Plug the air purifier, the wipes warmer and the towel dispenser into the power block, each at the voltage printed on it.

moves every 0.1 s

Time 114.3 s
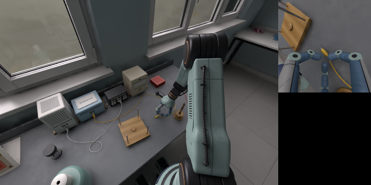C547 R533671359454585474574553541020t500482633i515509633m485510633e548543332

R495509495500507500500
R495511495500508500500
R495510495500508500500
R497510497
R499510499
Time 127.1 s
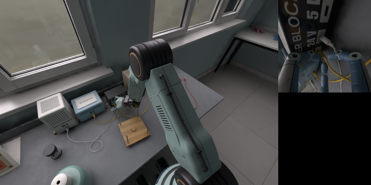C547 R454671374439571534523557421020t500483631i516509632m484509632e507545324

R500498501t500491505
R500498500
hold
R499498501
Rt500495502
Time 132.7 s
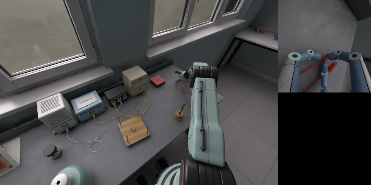C547 R593676454497580560585470543020t500482633i516509632m485509631e568581347

R501505500
R502504500m499500502
R504503500
R506503501m497500503
R506502501m496501504
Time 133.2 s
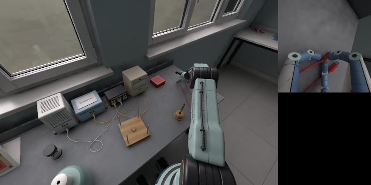C547 R595677455497580560585470543019t500482633i516509632m485509632e569582347

R502501500m497500502
Rm499500500
R499500500m500500499
hold
hold
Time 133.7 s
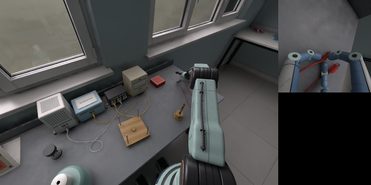C547 R595677454497580560585470543020t500482633i516509632m484509633e570583347

hold
Rt500505500i496498500m504498500
hold
Rt500505500i496498500m504498500
Rt500504500i496498500m504497500
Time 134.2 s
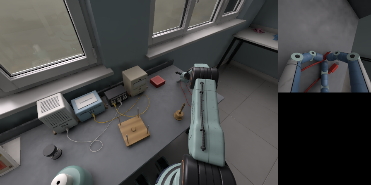C547 R595677454497580560585470543011t500487633i512507632m488507633e570583347

Rt500504500i496498500m504497500
Rt500504500i496498500m504497500
Rt500500499i496497500m500500499
Rt500501498i499499499m502499498
Rt500504497i497498497m505497496
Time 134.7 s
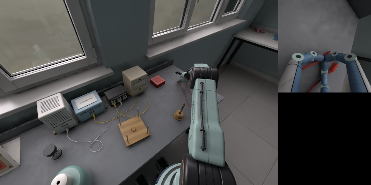C547 R595677455497580560585470543006t500489633i508505632m489506633e570582347

Rt500503498m505497497
hold
Rt500503498i499500500
hold
hold
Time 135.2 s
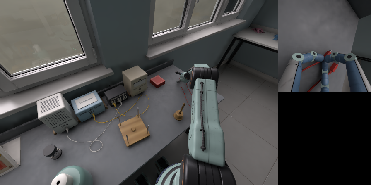C547 R595677454497580560585470543004t500489633i507504630m490507633e570583347

R499498500t500504498i498499499m506495496
R499495500t500505497i497499498m506495495
R500493500
R501492500
R500491500i498499499m506494494
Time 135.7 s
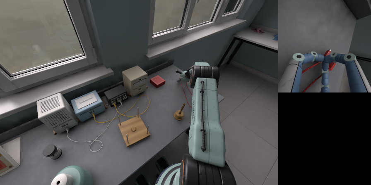C547 R595675454497580560585470543002t500490633i505503629m492507633e569580346

R500489500t500505497i498498499m506494495
R500487500t500504498i499499500m505495496
R500487500
R500488500
R500488500
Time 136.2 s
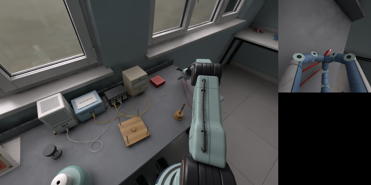C547 R595668454497580560585470543002t500490633i505503630m492507633e569576345

R500492500
hold
hold
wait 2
R500491500
R500481500
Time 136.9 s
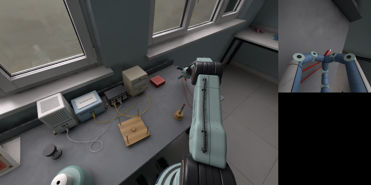C547 R595665454497580560585470543002t500490633i505503630m492507633e569574345

R497473497499500502500
R494470493497500504500
R486478484494500508500
R479489476492500513500
R476496472491499516500
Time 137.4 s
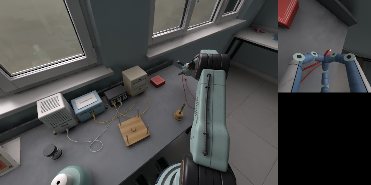C547 R590653449490583555587480545002t500490633i505503630m492507633e567563341

R475500470490499516500t500505497i497498499m507494495
R474503470490499516500t500506496i496498498m507494494
R473503471490499516500m508494494
R473504471490499516500
R473505471490500517500
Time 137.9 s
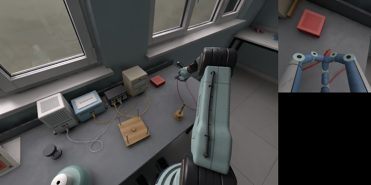C547 R574654431462584539587518546001t500490633i505503630m492507633e567557338

R472505472490500517500
R471505473491500517500
R470505475491500517500
R469505478491500517500
R466505481492500517500
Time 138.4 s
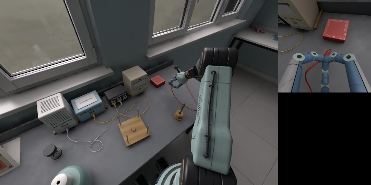C547 R558656417438574525576551540001t500491633i505503630m492507633e567556338

R465505483492501517500
R463505485492502517500
R462505487493502517500
R462505488493501517500
R462505488492501517500
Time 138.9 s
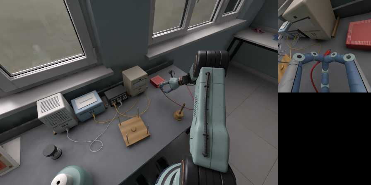C547 R537658408418554518557577529001t500491633i505503630m492507633e564561341

R461505488492502517500
R462506489493502517500
R461507490493502516500
R461509491492502516500
R464514495493502514500
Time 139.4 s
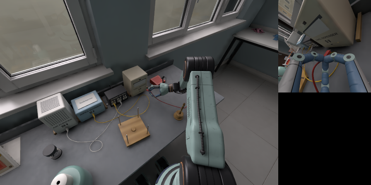C547 R515660402405529515531594514001t500491633i505503630m492507633e557570346

R471518500495502510500
R481519504497501506500
R490518508
R497511506
hold
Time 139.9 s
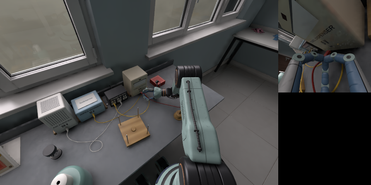C547 R506669404403520515522597509001t500491633i505503630m492507633e553582350

hold
hold
R500500500
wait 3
R500498503502500499500
R500496506504500498500
